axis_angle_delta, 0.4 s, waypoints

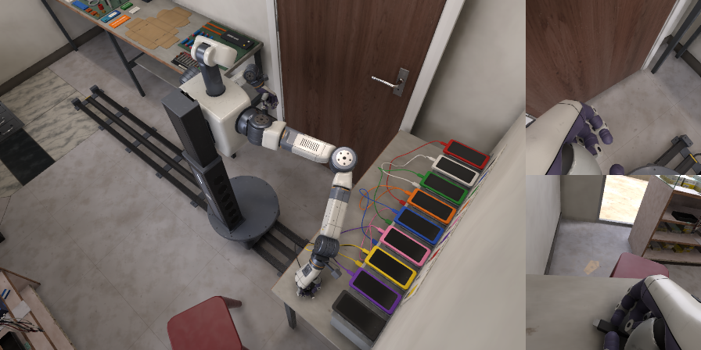R -198 -734 778, -14 -35 -93, -93 35 0, 1, tips 18 34 106, 18 57 108, 7 44 70, -9 40 62, -21 39 56. L 365 63 783, -51 -44 -74, -86 21 46, 14, tips 17 -26 106, 17 -67 108, 7 -43 74, -10 -40 66, -21 -39 60. Base. Camera -444 -924 2104, 31 45 -84, 72 -69 -10

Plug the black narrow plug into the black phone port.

right position: 0.0 0.0 2.9; rotation: -0.43 -0.15 0.89 0.7; gripper: 0.0; thumb: 0.0 0.2 -0.1; index: 0.1 -0.5 -0.2; middle: 0.0 0.0 -0.4; ring: -0.1 0.0 -0.3; little: 0.0 0.1 -0.3
left position: 0.0 0.0 0.0; gripper: 1.5; thumb: 0.0 0.1 0.1; index: 0.0 0.0 0.0; middle: 0.0 0.0 0.0; ring: 0.0 0.0 0.0; little: 0.1 0.0 -0.1
base: 0.0 0.0 0.0
